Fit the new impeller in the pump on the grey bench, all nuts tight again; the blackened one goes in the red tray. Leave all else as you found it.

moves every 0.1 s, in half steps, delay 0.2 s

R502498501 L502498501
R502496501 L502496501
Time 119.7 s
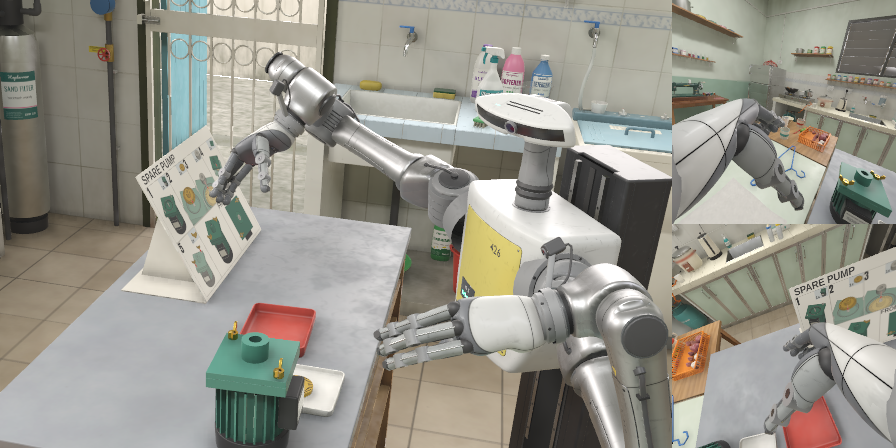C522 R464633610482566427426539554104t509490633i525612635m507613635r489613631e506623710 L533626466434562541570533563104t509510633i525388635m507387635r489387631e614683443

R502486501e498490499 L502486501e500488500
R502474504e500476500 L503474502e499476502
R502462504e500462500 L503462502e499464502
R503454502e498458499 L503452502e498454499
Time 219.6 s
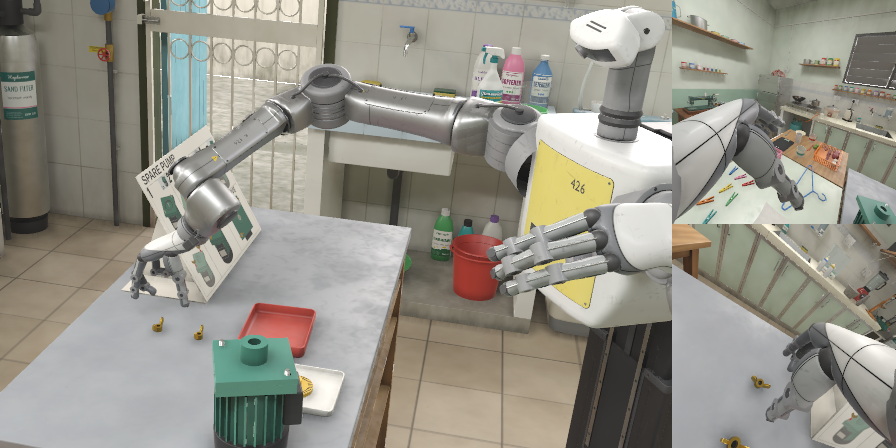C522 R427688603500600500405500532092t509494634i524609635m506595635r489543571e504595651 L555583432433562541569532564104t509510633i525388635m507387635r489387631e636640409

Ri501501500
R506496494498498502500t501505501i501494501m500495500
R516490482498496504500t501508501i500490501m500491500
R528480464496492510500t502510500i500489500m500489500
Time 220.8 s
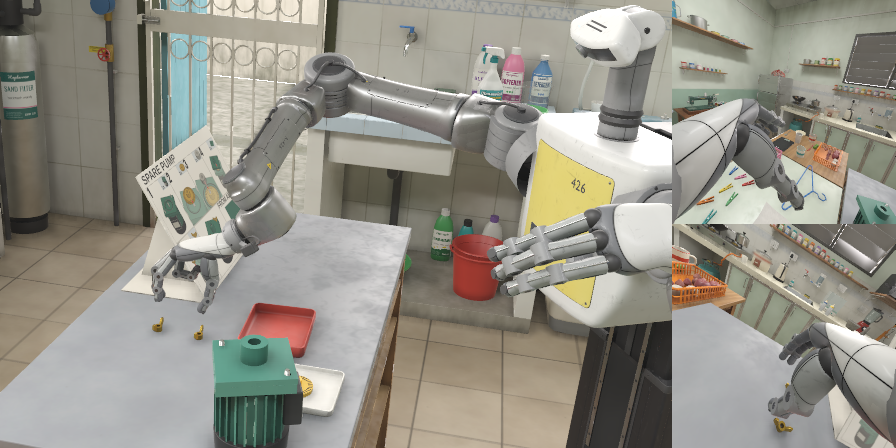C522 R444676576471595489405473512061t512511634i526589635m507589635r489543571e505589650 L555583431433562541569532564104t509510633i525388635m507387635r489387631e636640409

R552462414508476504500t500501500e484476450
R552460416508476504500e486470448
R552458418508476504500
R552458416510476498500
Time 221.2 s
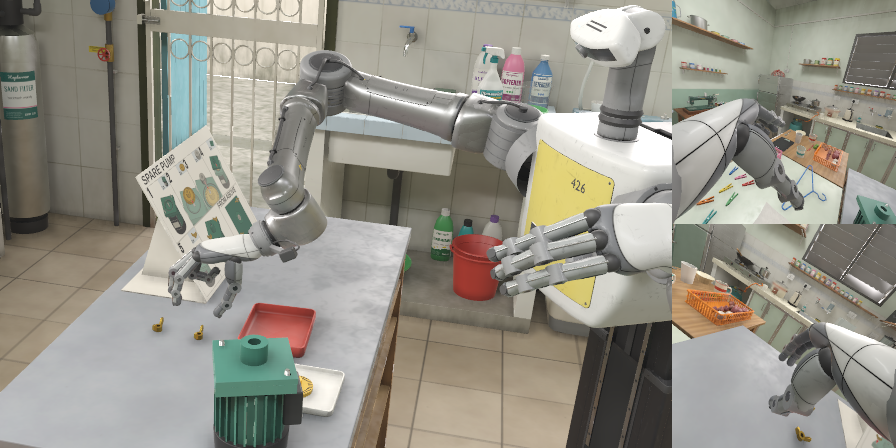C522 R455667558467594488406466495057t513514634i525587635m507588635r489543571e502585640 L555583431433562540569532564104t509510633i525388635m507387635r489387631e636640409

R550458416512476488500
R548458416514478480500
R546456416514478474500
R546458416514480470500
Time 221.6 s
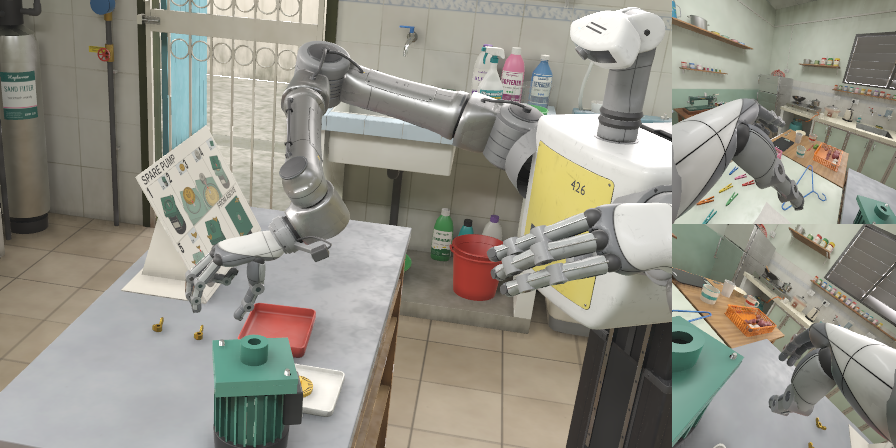C522 R465659540473596490407471476057t513514634i525587635m507588635r489543571e500577628 L555583431433562540569532564104t509510633i525388635m507387635r489387631e636639409

R546458418512480470500
R542462426510484476500
R534468440506488482500
R524478462502492488500
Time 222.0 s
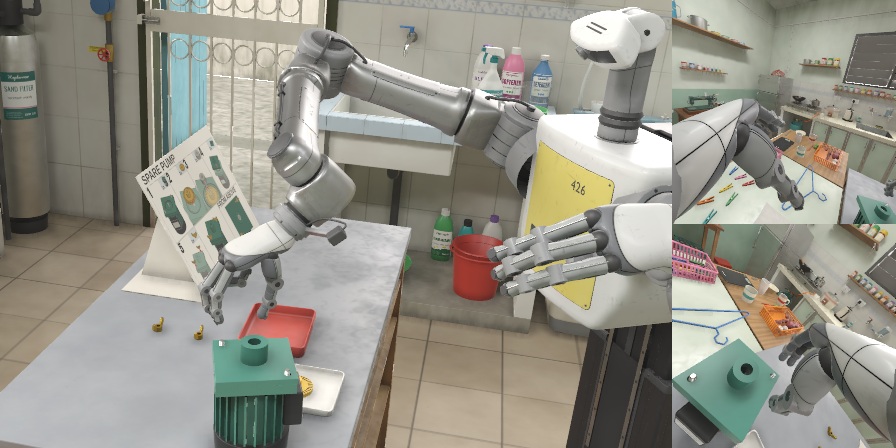C522 R476651522493600498408493461057t513514634i526587635m507588635r489543571e500571614 L555583431433562540569532564104t509510633i525388635m507387635r489387631e636639409

R512488486
R504496500
hold
hold
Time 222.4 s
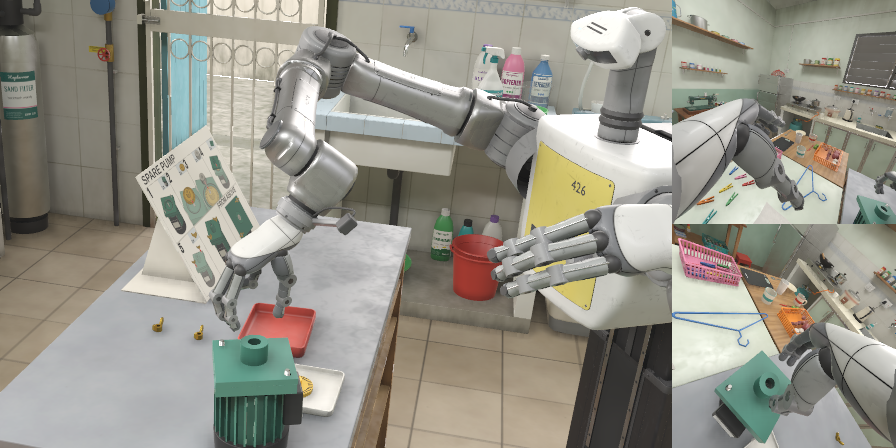C522 R480647515500600501410500456057t513514634i526587635m507588635r489543571e500570610 L555583431433562541569532564104t509510633i525388635m507387635r489387631e636639409

hold
hold
R500500504
R500500506
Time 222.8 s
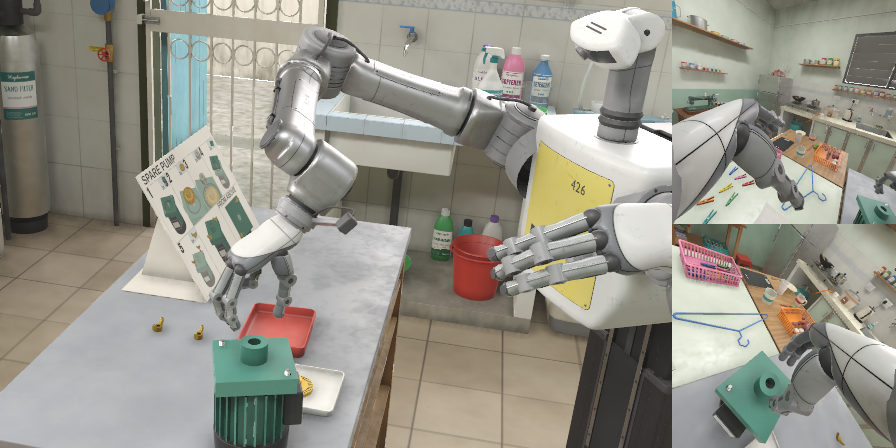C522 R480647515500600500410500456057t513514634i526587635m507588635r489543571e500571610 L555583431433562541569532564104t509510633i525388635m507387635r489387631e636639409

hold
hold
hold
R502520502
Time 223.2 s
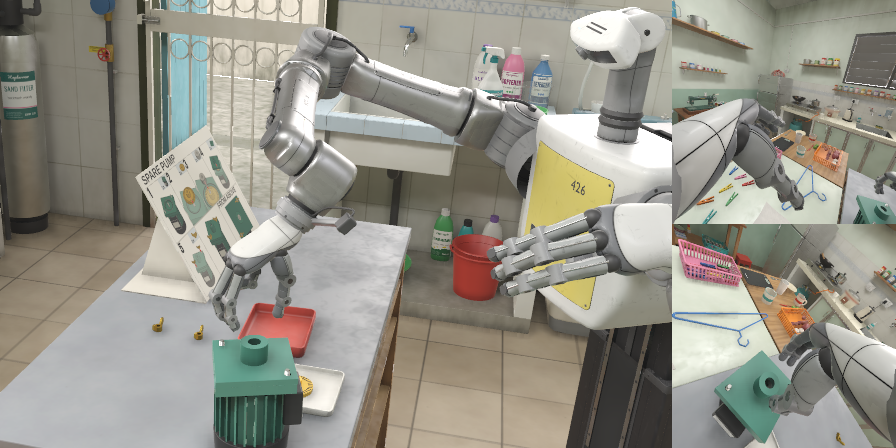C522 R480648515500600500410500456057t513514634i526587635m507588635r489543571e500571611 L555583431433562541569532564104t509510633i525388635m507387635r489387631e636639409

R500542502
R500554502
R500550502
R500538502
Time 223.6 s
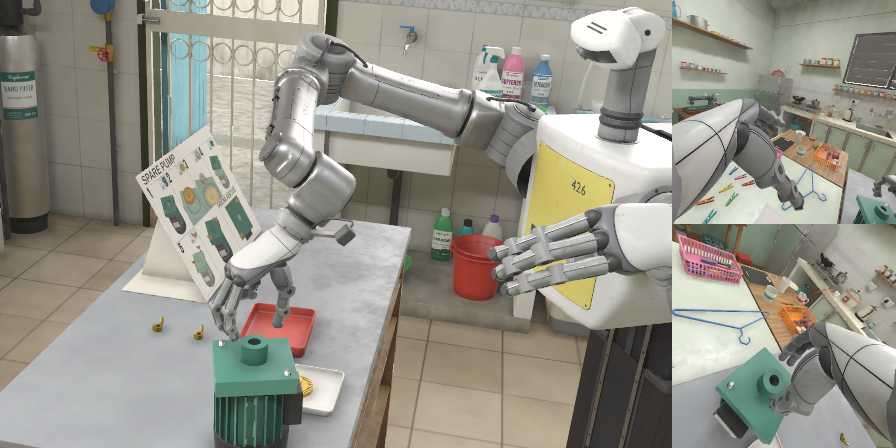C522 R480655515500600500410500456057t513514634i526587635m507588635r489543571e499575609 L555583431433562541569532564104t509510633i525388635m507387635r489387631e636639409

R502526502
R502514504
hold
R502498502
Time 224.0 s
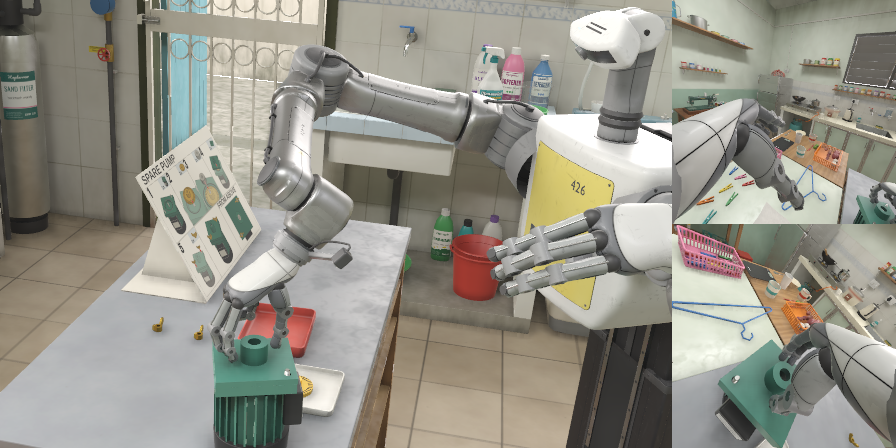C522 R480661515500600500410500457057t513514634i526587635m507588635r489543571e498578608 L555583431433562541569532564104t509510633i525388635m507387635r489387631e636639409

R502498502
Rt500502500i500498500m500498500
Rt501505500i500495500m500495500
R502498502i500495500m500495500
Rt501504500i500495500m500495500
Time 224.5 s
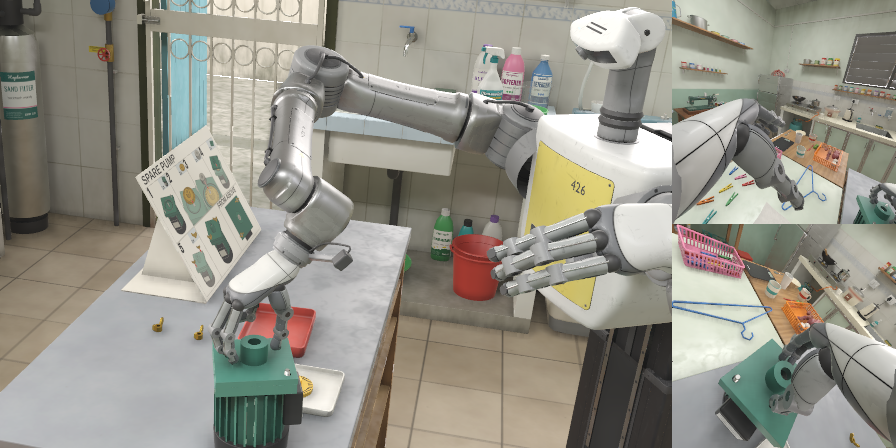C522 R480661515500600500410500457053t513516634i525585635m507585635r489543571e498579608 L555583431433562541569532564104t509510633i525388635m507387635r489387631e636639409

Rt501504500i500495500m500495500
Ri500495500m500495500
Rt501503500i500495500m500495500
Rt500503500i500495500m500495500
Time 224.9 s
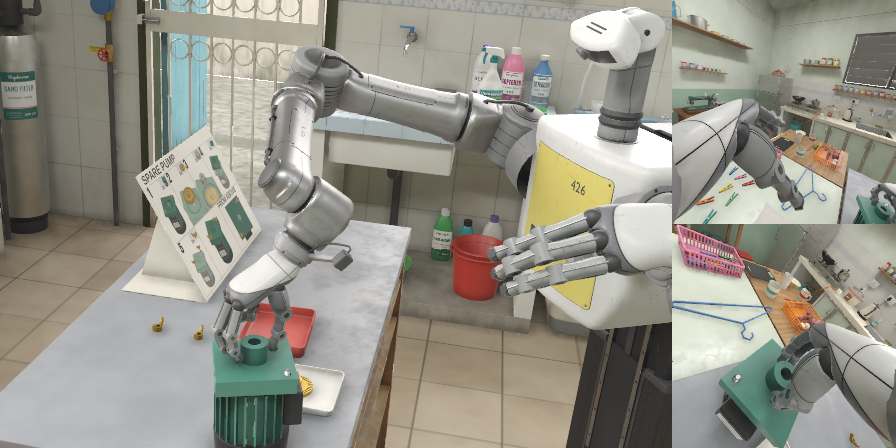C522 R480661515500600500410500457041t514521634i525578635m507579635r489543571e498579608 L555583431433562541569532564104t509510633i525388635m507387635r489387631e636639409

Rt501504500i500499500m500499500
Rt501511498i499494498m500495498r500500499
Rt502524494i499488497m500489496r500500497
Rt503534489i498482495m499483494
Rt503533489r500500497
R502490502t503534489i498481495m499483494r500500497
R502480502t503534489m500483494r500500497
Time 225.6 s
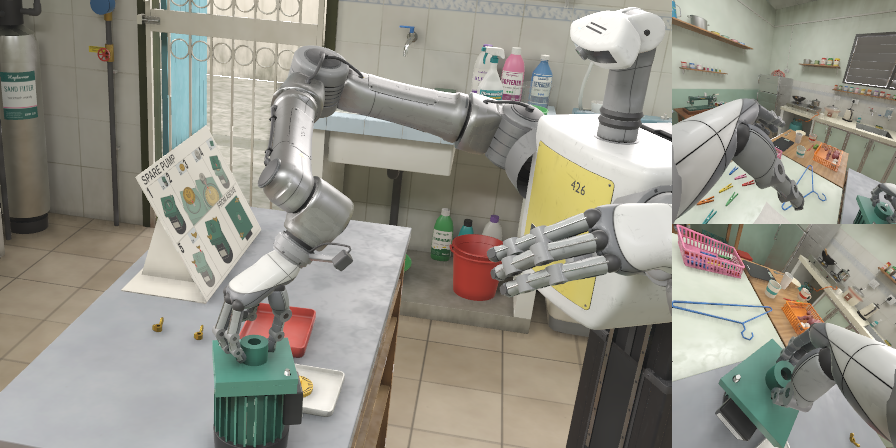C522 R480662515500600500410500457034t514525634i526575635m506575635r489543568e498579608 L555583431433562541569532564104t509510633i525388635m507387635r489387631e636639409

R502470502t503534489r500501497
R502462502t503535488i497482495r500501497
R502456502t503535488r500501497e506474502
R502456502t503535488r500501497
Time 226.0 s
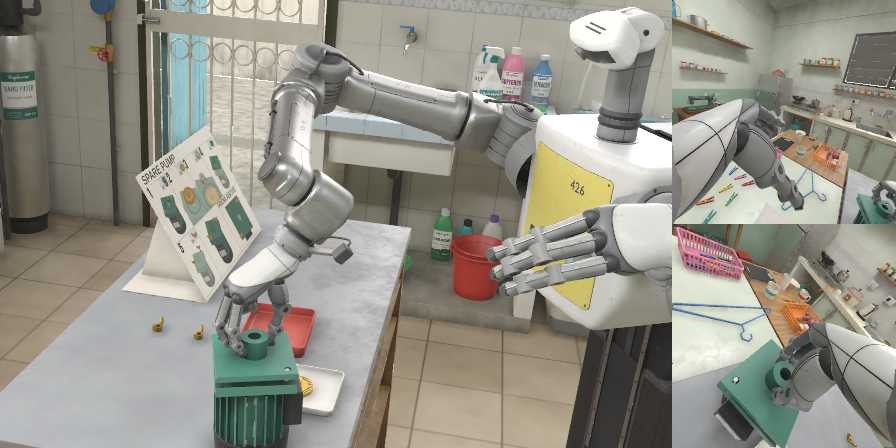C522 R480657515500600500410500457034t514524634i527574636m507575635r489544564e499576609 L554583431433562541569532564104t509510633i525388635m507387635r489387631e636639409

R502470504t503535488
R502486504t503534488r500501499
Rt503535488r500502499
Rt503534488
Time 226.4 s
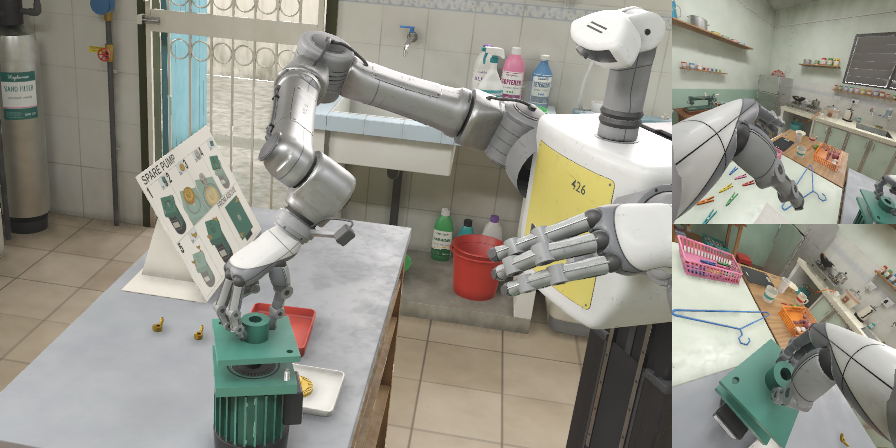C522 R480652515500600500410500456034t514525634i526574636m507575635r489545561e500572610 L555583431433562541569532564104t509510633i525388635m507387635r489387631e636639409

R500494506t503534488
R494488530496502508500t503534488
R484482560492506516500t503534488i497482494
R476478590488508526500t503534488
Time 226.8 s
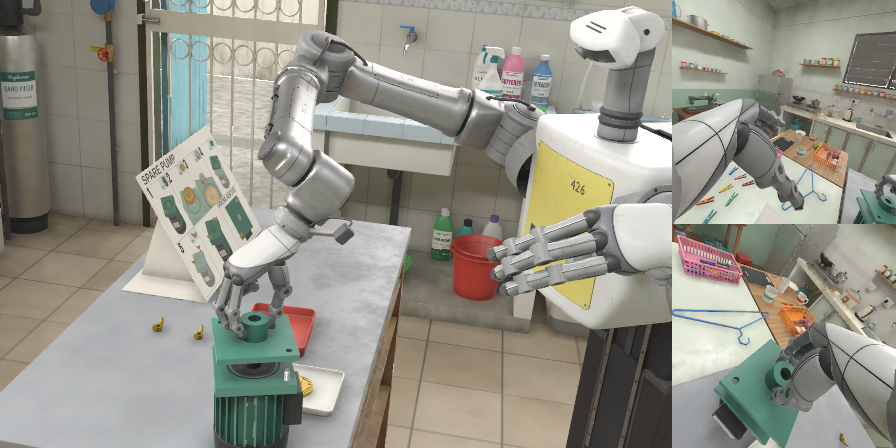C522 R479651517498600499410498457034t514525634i527574636m507575635r489547560e500572612 L555583431433562541569532564104t509510633i525388635m507387635r489387631e636639409

R470478604484510532500t503534488
R466486608484512534500t503534488
R458502602484514530500t503534488
R450528588488514518500t503534488
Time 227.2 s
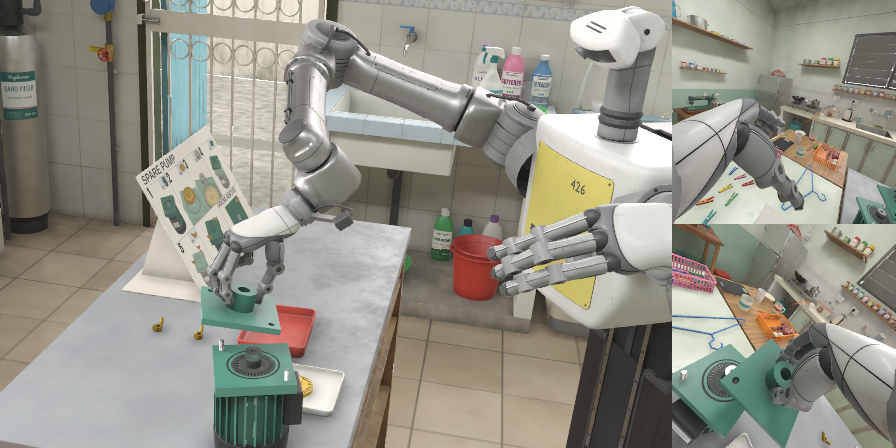C522 R471647536476597489410474465034t514525634i526574635m507575635r489547560e503570631 L555583432433562541569533564104t509510633i525388635m507387635r489387631e636639409

R442552574492514506500t503535488
R440570556496516500500t503535488
R440580544496516496500t503535488e488554500
R440586536500514488500t503535488e486546488
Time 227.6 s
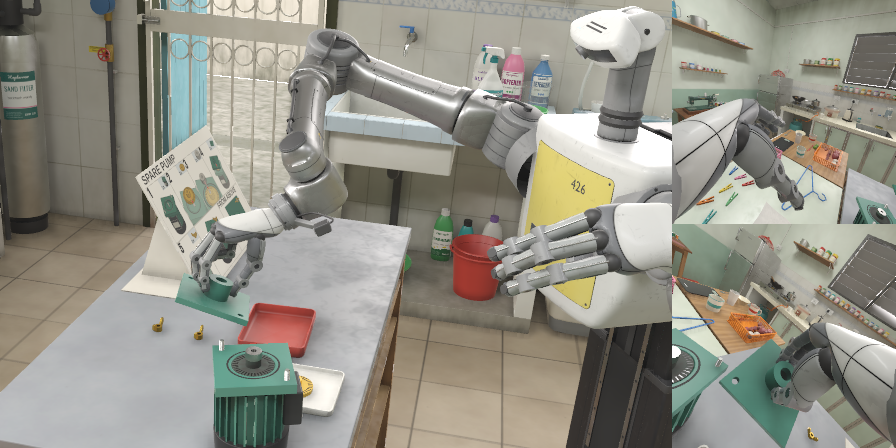C522 R459657552468594486409465477034t514524634i526574635m507575635r489547560e504579643 L555583431433562541569532564104t509510633i525388635m507387635r489387631e636640409

R440586532506514480500t503535488e484540474
R440588530510514470500t503535488e482538462
R440584528512512466500t503535488e482534456
R444576526512510468500t503535488
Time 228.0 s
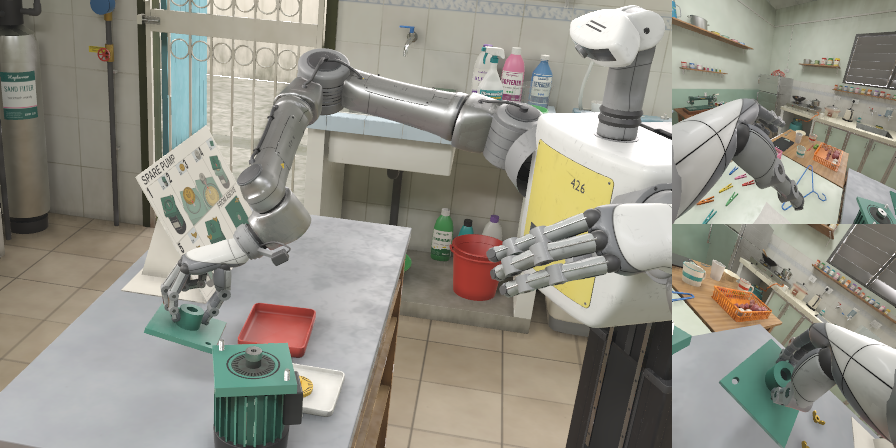C522 R446677559481598492403480486034t514524634i526574635m507575635r489547560e501588639 L555583431433562540569532564104t509510633i525388635m507387635r489387631e636640409

R454566522510508476500t503535488
R472554514506504486500t503535488
R486542508502502494500t503535488
R496530504t503535488
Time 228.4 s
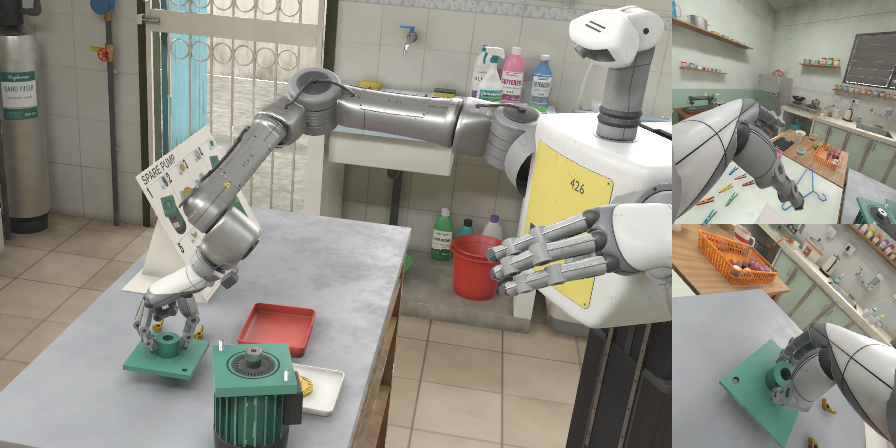C522 R437693563500600500400500490034t514524634i526574635m507575635r489547560e498596631 L554583431433562540569532564104t509510633i525388635m507387635r489387631e636640409

R500520504t503535488
R504508502t503535488m500484494
Rt503535488
Rt503535488
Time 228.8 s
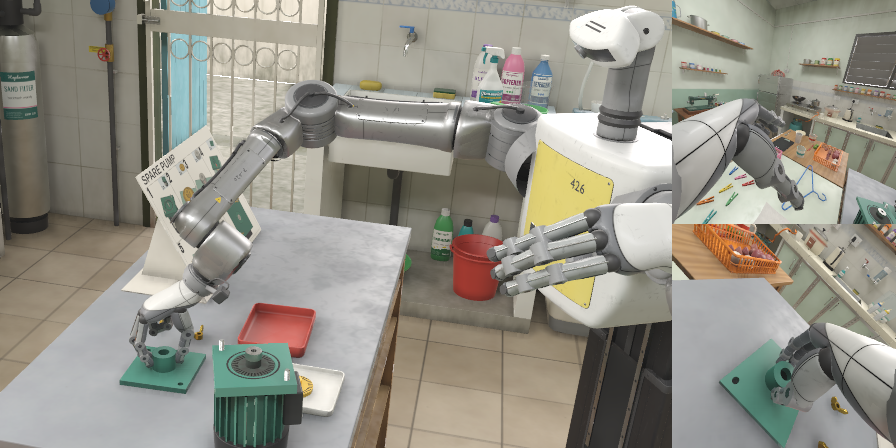C522 R436698563500600500400500491034t514524634i526574635m507575635r489547560e498599630 L555583431433562541569532564104t509510633i525388635m507387635r489387631e636640409

Rt503535488
R502500502t502527492i498486496m499488495
R502500502500498500500t500509498i499495499m500496499
R502498502500496500500t500499500i500501500m500501500
R502496502
R502492502i500501500
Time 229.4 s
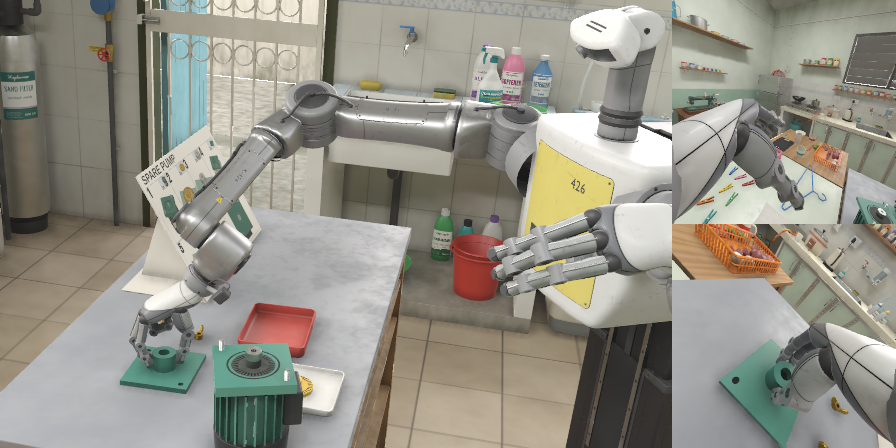C522 R436698563500600500401500489037t514523634i526575635m507576635r489547560e498599630 L555583431433562541569532564104t509510633i525388635m507387635r489387631e636640409

R502478502t500500499m500501500
R504460498498500502500t500498500i500502500m500503500
R518440486494510508500t499495500i500506500m500507500r500499503
R534428472490524516500t499493500i499508500m500510499r500497507
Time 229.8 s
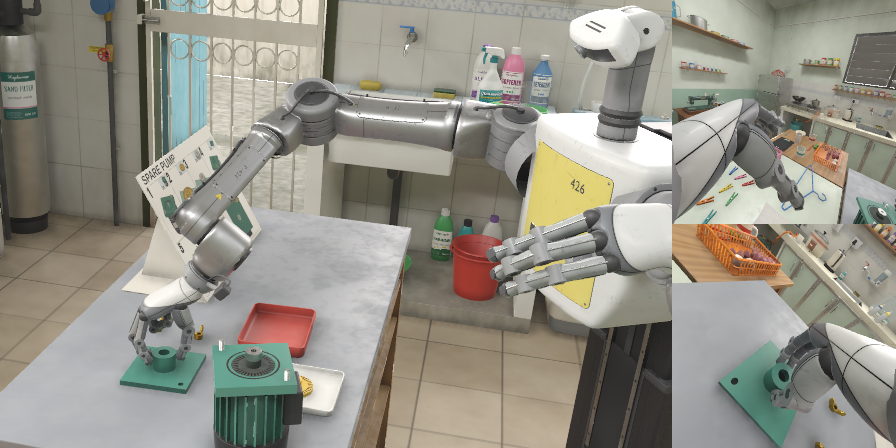C522 R436694563500600500401500489040t514521634i527577636m507578636r489547560e498597631 L555583431433562541569532564104t509510633i525388635m507387635r489387631e636640409

R550428458484540524500t499496500m500506500r500497507
R558432448478550530500m500501500r500498506
R560438444472556530500r500499504
R558442442470560524500t500501500r500500503
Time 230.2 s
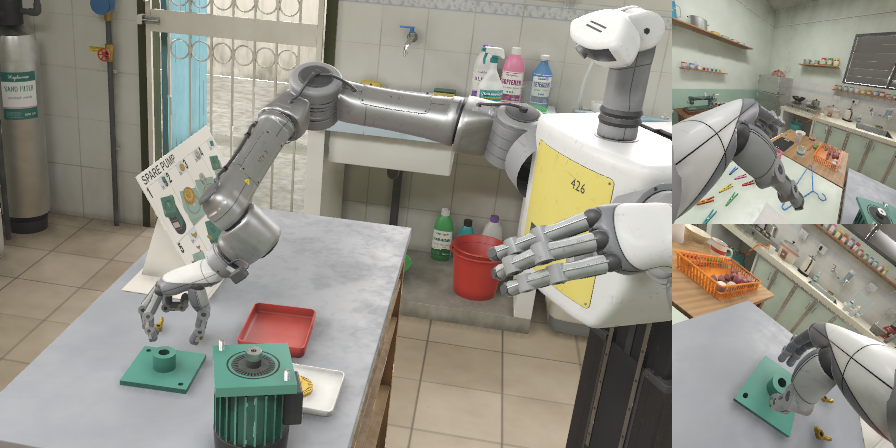C522 R445679555483598490402484516054t513516634i526585636m507586635r489544568e498590629 L555583431433562541569532564104t509510633i525388635m507387635r489387631e636640409

R558442442474564510500
R558440440478568496500
R558438438478568488500
R558440438480568486500e502498402
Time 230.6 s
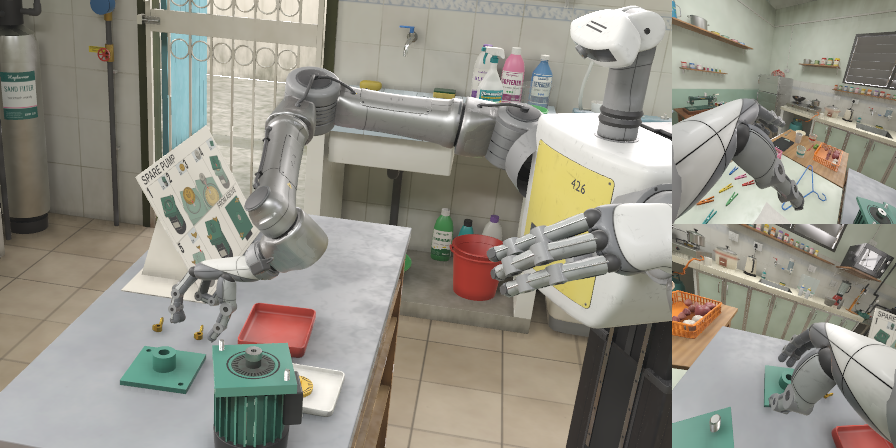C522 R454668544468593483418481554053t513516634i526585636m507585635r489543571e497590619 L555583431433562540569532564104t509510633i525388635m507387635r489387631e636640409

R556442440488566476500e510476396
R554442438496562466500e522452384
R552446434504558460500e532454374
R554452432510554458500e542466370
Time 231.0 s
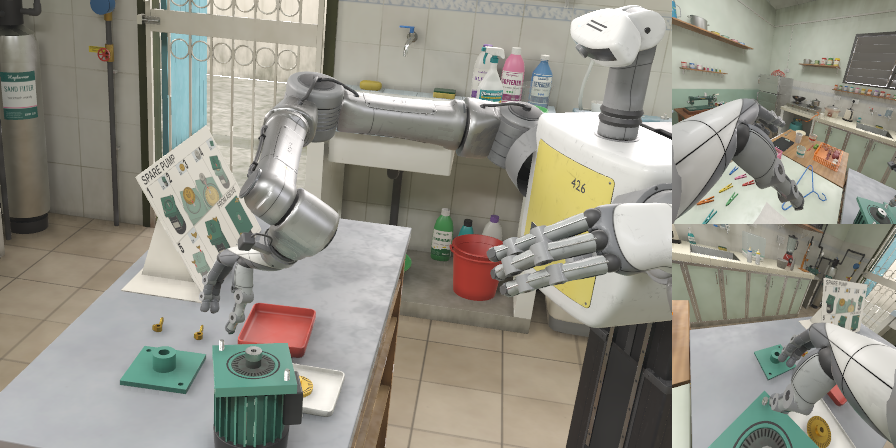C522 R468655529476596488457500590053t513516634i526585636m507585635r489544571e498585594 L555583431433562540569532564104t509510633i525388635m507387635r489387631e636639409

R552466438510544464500e544480382
R544482448508532474500e540498404
R526494472504516488500e524506442
R510498492500506496500e512502476
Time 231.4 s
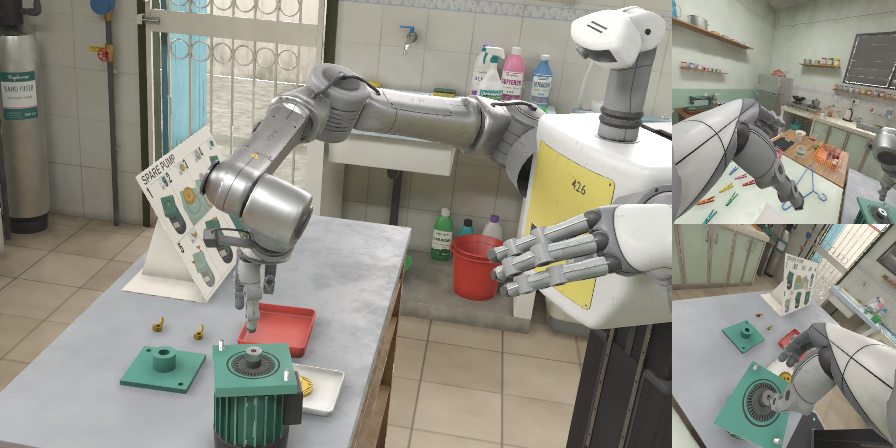C522 R478648518496600499486501599053t513516634i526585636m507585635r489544571e505580575 L555583431433562540569532564104t509510633i525388635m507387635r489387631e636639409

hold
R502498504
R502502502t500502500i500498500m500498500
R502522502t501505500i500495500m500495500
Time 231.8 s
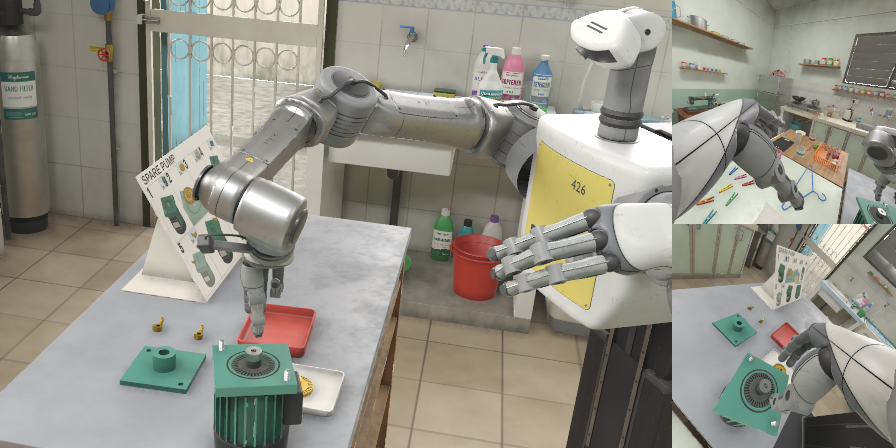C522 R480648516500600500491500600053t513516634i526585636m507585635r489544571e508580568 L555583432433562540569533564104t509510633i525388635m507387635r489387631e636639409

R500542502t501508500i500491500m500492500e504516484
R500552502t501509500i500495500m500495500e508512480
R500546502t500503500i500495500m500495500e508512480
R502536504t500503500i500496500m500496500e504516486
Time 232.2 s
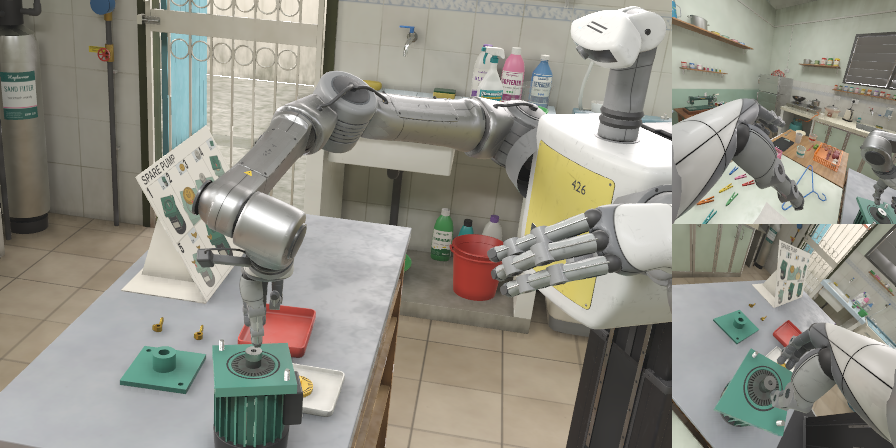C522 R480656515500600500491500600037t514524634i526577636m507578635r489544571e508582566 L555583431433562541569532564104t509510633i525388635m507387635r489387631e636639409

R502526504498506500500i500497500m500498500
R502514504500540500500t501514497i499493498m500494498r500500498
R502504502500576500500t500501500i500500499m500499500r500500501
R502500502500596500500t500506499i500496499m500496499r501500500
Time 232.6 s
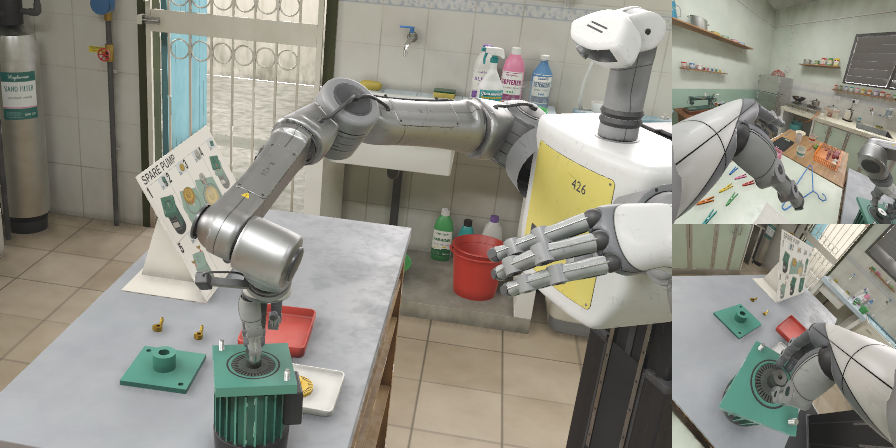C522 R480662515500600500503500600027t515530633i525572635m507574635r489544571e509586564 L555583431433562540569533564104t509510633i525388635m507387635r489387631e636639409

R502500504500600500500t499495501i501503501m500502501r500500501
R502500506498600500500t499496501
R502498506498600500500i500503501
R502498506500600500500t500499500
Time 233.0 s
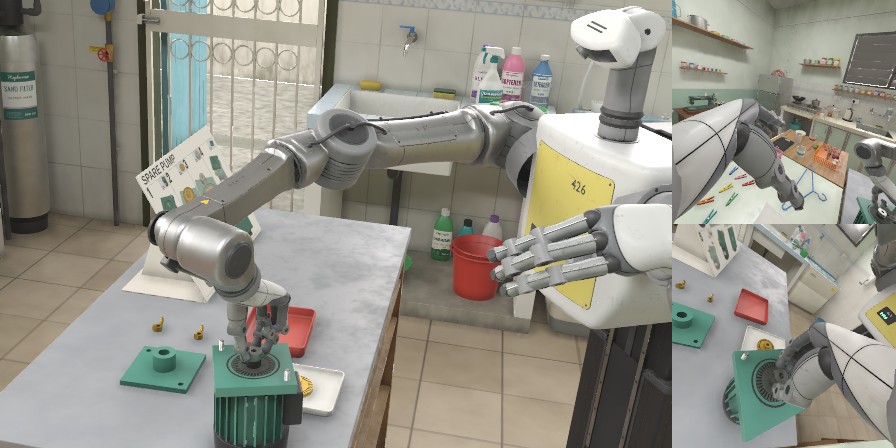C522 R480662515500600500567500574028t515528634i526573635m507573635r489544571e508598563 L555583431433562541569532564104t509510633i525388635m507387635r489387631e636639409

R502498506500600500500
R504498504498600500500e466508588
R504498506498594498500
R504496506496562498500
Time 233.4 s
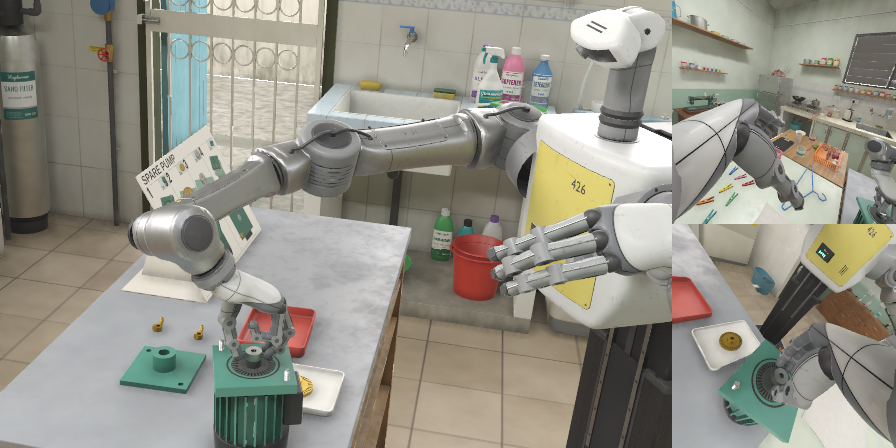C522 R479662515499600501599501511030t515528634i526574636m507574635r489544571e502602576 L555583431433562541569532564104t509510633i525388635m507387635r489387631e636639409

R502496504496524498500
hold
hold
R502498502500498500500t500501500i500498500m500498500
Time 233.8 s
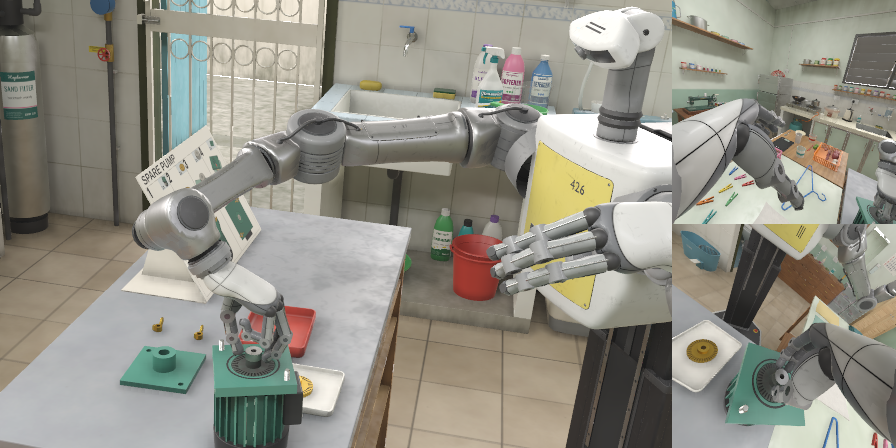C522 R480662515500600500599500484030t515528634i526574636m507574635r489544571e499602585 L555583431433562541569533564104t509510633i525388635m507387635r489387631e636639409

R502498504500494500500t501504500i500495500m500495500
R502498504500492500500i500495500m500495500
R502498502498490500500t501504500i500494500m500495500
R504498502500488500500t500503500i500494500m500495500
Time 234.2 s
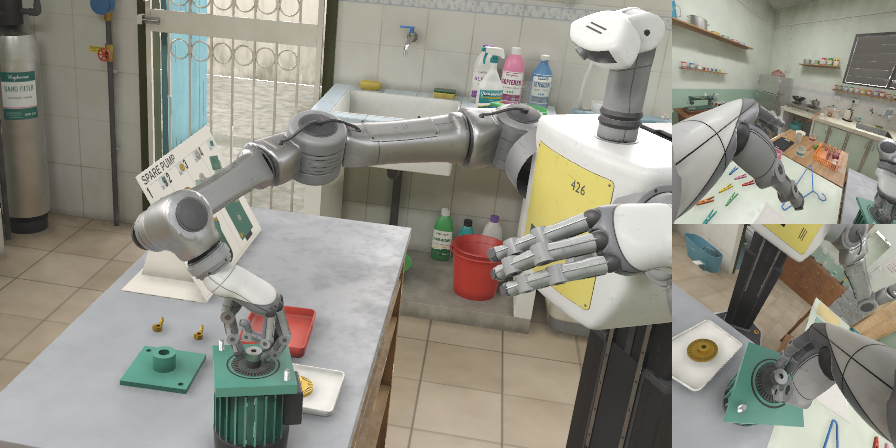C522 R479662515500600500599500487023t515531634i526569636m507569635r489544571e500602584 L555583432433562541569532564104t509510633i525388635m507387635r489387631e636639409

R504498502500478502500t500499500i500499500m500495500
R502498502500444502500t500503499i499497499m500499499
R502500502500410500500t501510498i499494498m500497498r500500498
R502498502502392500500t501515496i499491497m499494497r500500497
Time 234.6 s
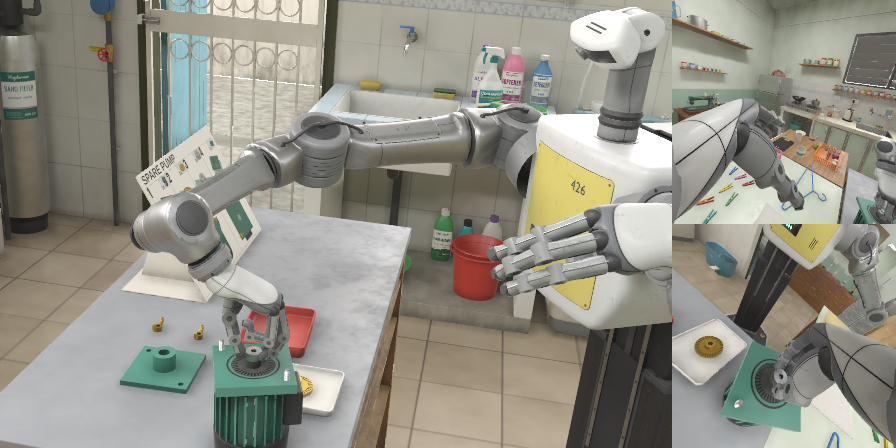C522 R480662515500600499600500509020t515531634i526568636m507566636r489544571e502602577 L555583432433562540569533564104t509510633i525388635m507387635r489387631e636639409

R502496504502388502500t501516495i498489496m499493497r500500497
R502496504502386502500t501515495r500500497
R502496506502386502500t501514496r500500497
R502496506502386502500t501514496r500500497
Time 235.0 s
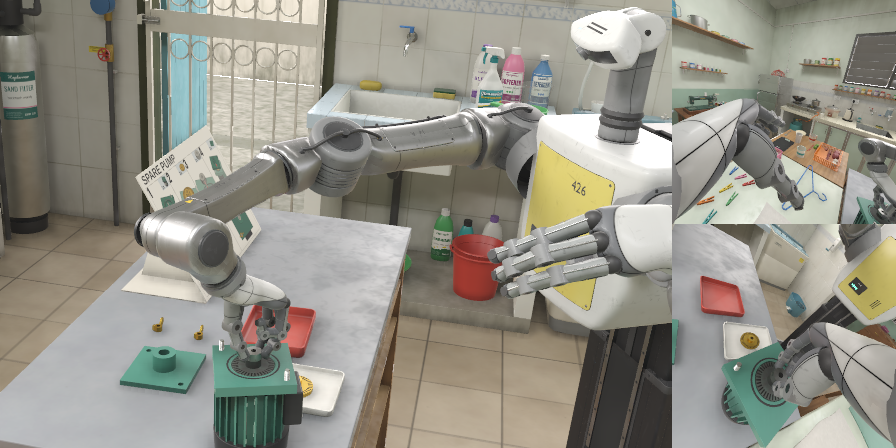C522 R480662515501600499563500577017t516534633i526568636m506566635r489544567e508597563 L555583431433562541569532564104t509510633i525388635m507387635r489387631e636639409

R500496504500386502500t501514496r500501497e504428506
R500496504500388502500t501515496r500501497
R500496504500388500500t500514496r500501497
R500496502500388500500t500515496i499489497m501495498
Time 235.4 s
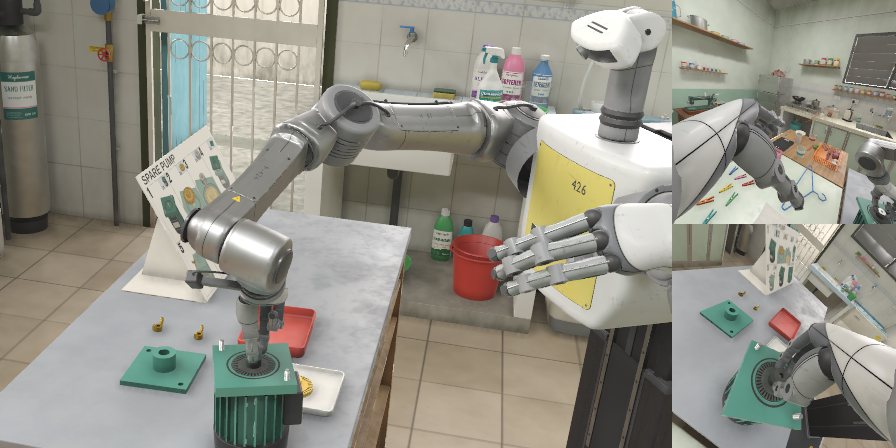C522 R480662515500600500496500600017t516533634i525568636m506565635r489544564e509586564 L555583431433562541569533564104t509510633i525388635m507387635r489387631e636639409

R500496502500390500500t500515495r500501498
R500496502500390502500t500515495
R500496500500388500500t500515495r500502499e492452564
R500496500498388500500t500516495i498491497
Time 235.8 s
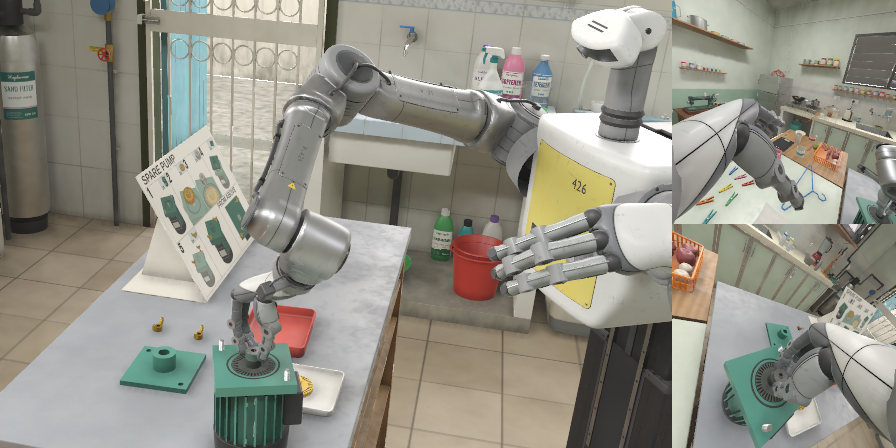C522 R480662515500600501418500557017t516532634i526567636m507565635r489546561e507569576 L555583432433562541569533564104t509510633i525388635m507387635r489387631e636639409

R502496500498390500500t500516495
R502496500498390500500t500516495
R502498500498390498500t500516495
R504498500498398498500t500516495e484512586
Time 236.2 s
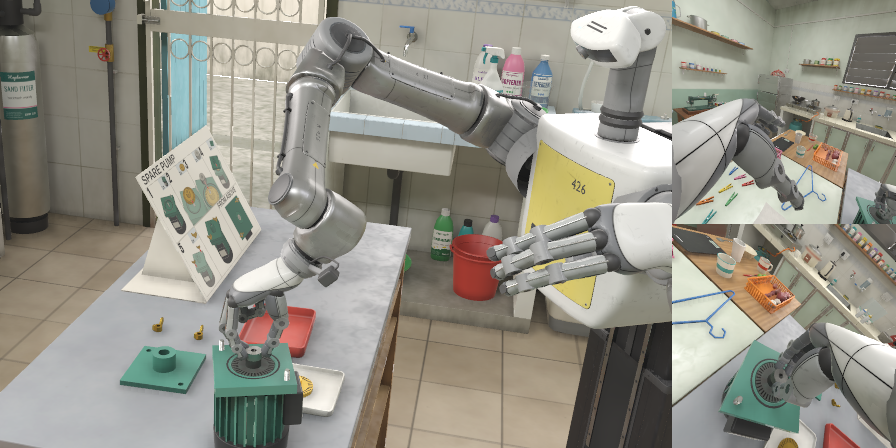C522 R479662515500600501402500479018t516532634i525567636m507565635r489547560e504564594 L555583432433562541569533564104t509510633i525388635m507387635r489387631e636639409

R506498502498408498500t500516495e492508564
R504496500498430500500t500516496i499490497
R504496500496464500500t500515496
Rt500516496
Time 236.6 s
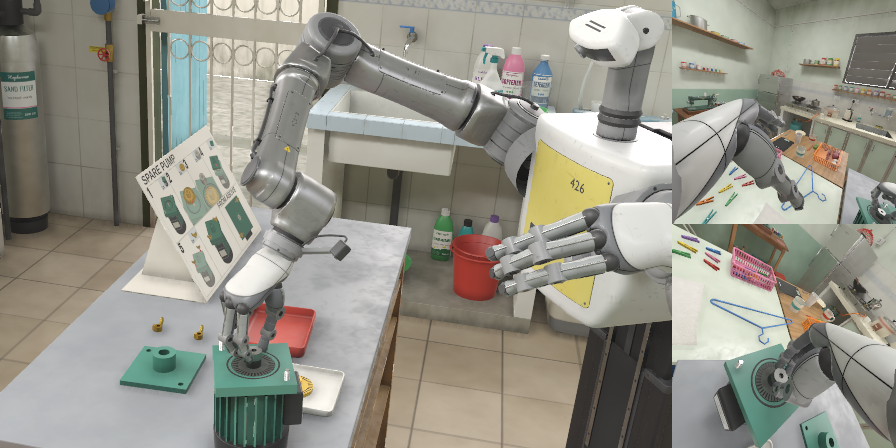C522 R479662515500600501436501423018t516533634i526567636m507566635r489547560e502565608 L554583431433562541569532564104t509510633i525388635m507387635r489387631e636640409

Rt500516495
Rt500516495
Rt500509498i499495499m500497499
R504498500500506500500t500501500i500499500m500499500
R506498500502526498500t500499500i500501500m500501500e500500482
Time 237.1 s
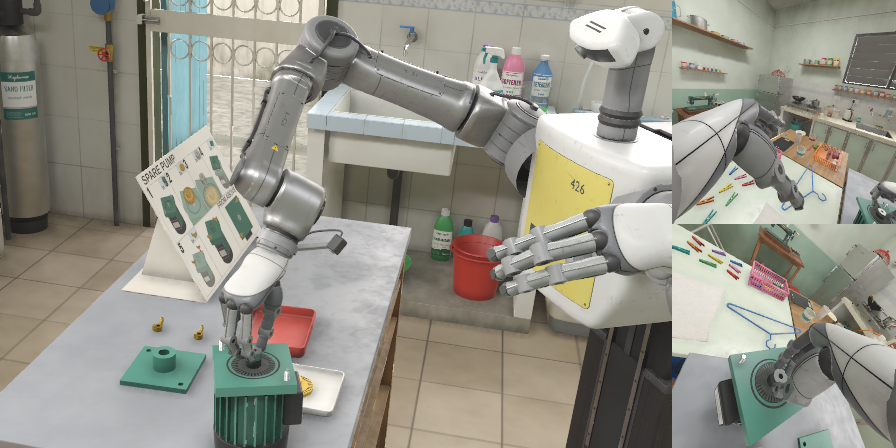C522 R479662515500600500440500420018t516532634i526567636m507566635r489547560e502566610 L555583431433562541569532564104t509510633i525388635m507387635r489387631e636640409

R506500500502562498500e500500462
R504500500500590500500t500499500i500501500m500501500
R502498502500604502500i500501500m500500499
R500498504502606502500t500497500i500503500m500502499
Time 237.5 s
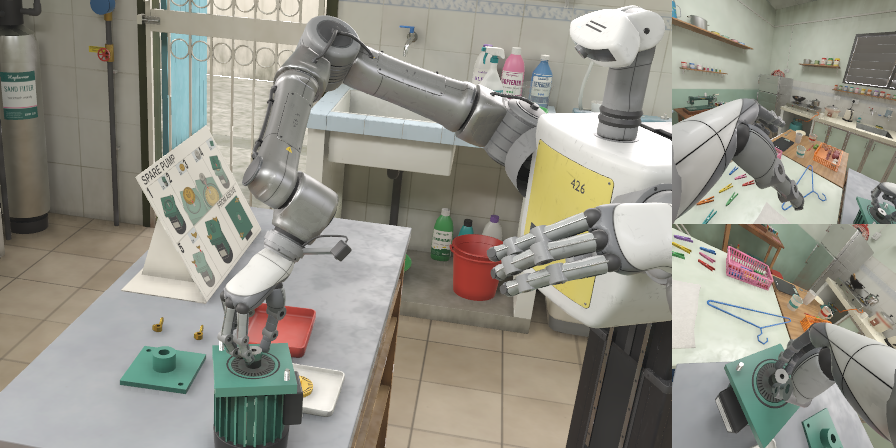C522 R480662515501600500414501448022t515531634i526568636m507569636r489547560e502565603 L555583431433562540569532564104t509510633i525388635m507387635r489387631e636640409

R500498504502608502500
R500498504502608502500t500499500
R502498504504608502500t500501500i500502500m500502500r500498504e520528404
R502500502504606502500r500499505
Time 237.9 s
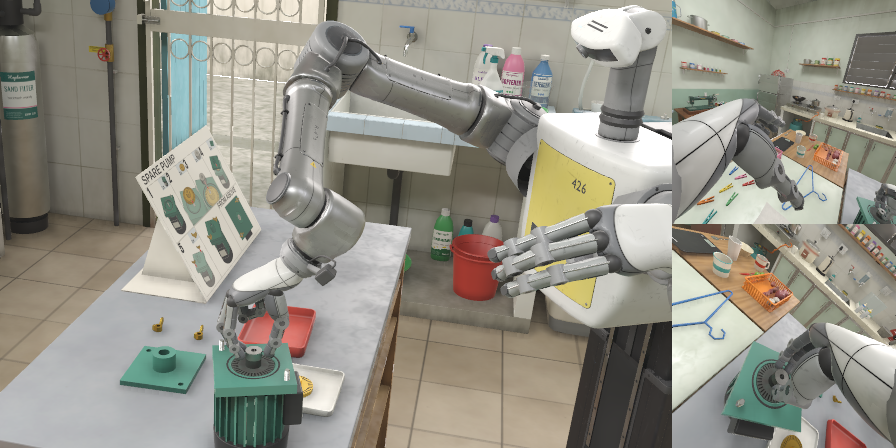C522 R480662515501600499402501522026t515528634i526571636m507570635r489547560e505567585 L555583431433562540569532564104t509510633i525388635m507387635r489387631e636639409

R502498502502606502500i499501500r500499506e520540418
R502498504502606500500r500499506
R502498504502606500500
R504500504502606500500r500498504
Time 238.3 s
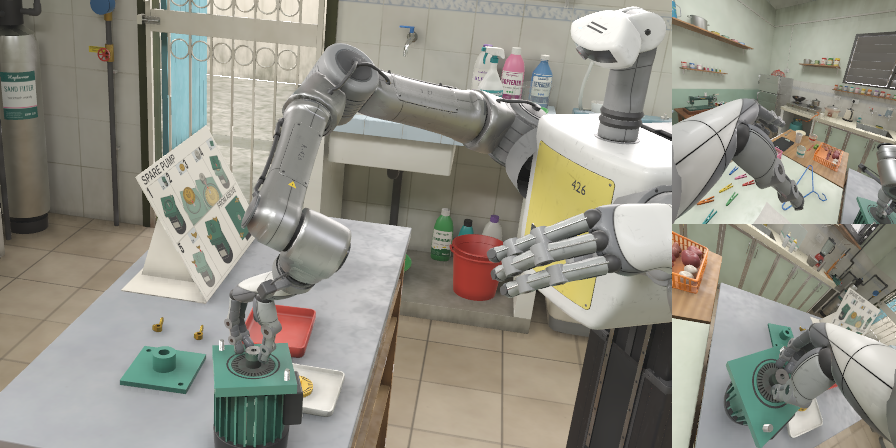C522 R479662515500600499445501583027t515529634i526572636m507572635r489545567e508574570 L555583431433562540569532564104t509510633i525388635m507387635r489387631e636639409

R504498504502606500500r500499502
R504498504502606500500
R504500504502606500500m500500501
R504500506502606500500
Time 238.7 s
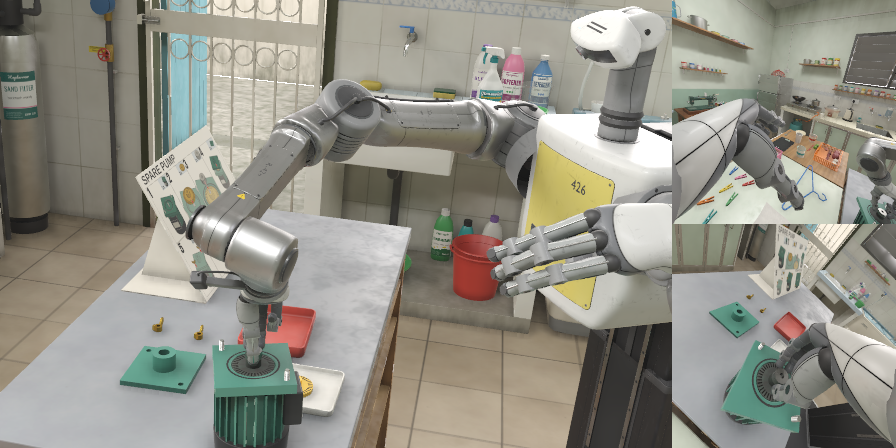C522 R479662515500600499517501599027t515529634i525572636m507572635r489544571e509588563 L555583431433562540569532564104t509510633i525388635m507387635r489387631e636639409

R504498506500606500500
R504498506500606500500
R504500508500606498500
R504500508500608498500
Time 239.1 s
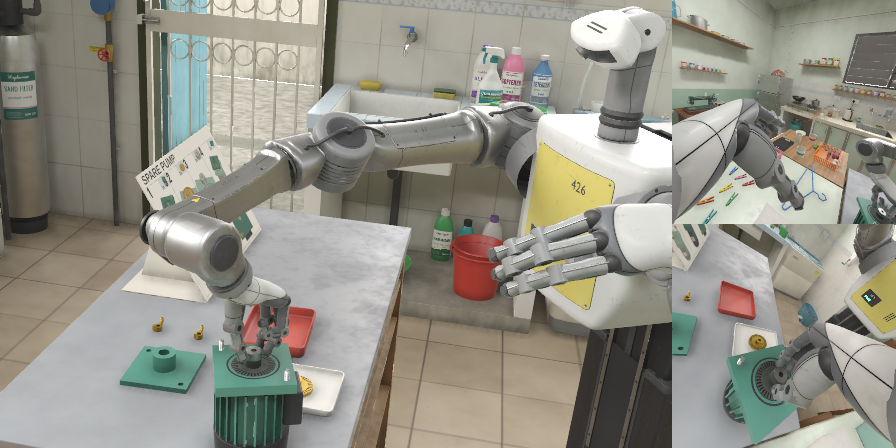C522 R479662514499600499580501560027t515529634i525572636m507572636r489544571e507599565 L555583431433562541569532564104t509510633i525388635m507387635r489387631e636639409

R504498506500606498500
R504496506500590498500e468502584
R504494506500552496500
hold
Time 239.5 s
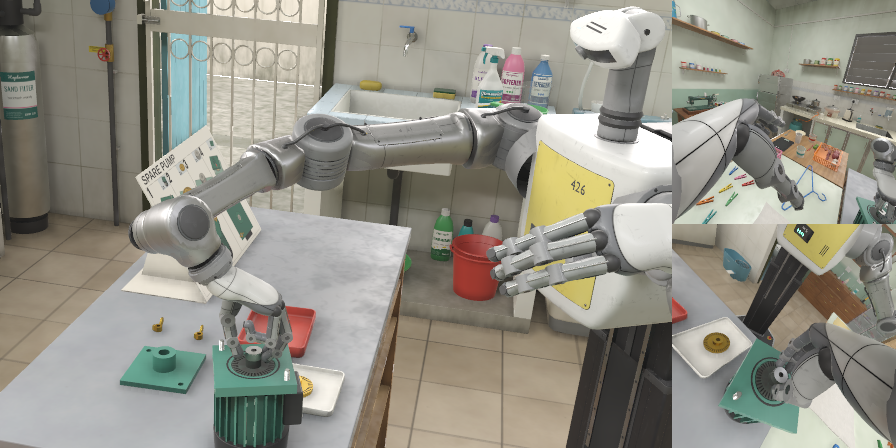C522 R479662515499600500600501492027t515529634i525572636m507572636r489544571e500601582 L555583432433562541569532564104t509510633i525388635m507387635r489387631e636639409

R506498502
hold
hold
hold
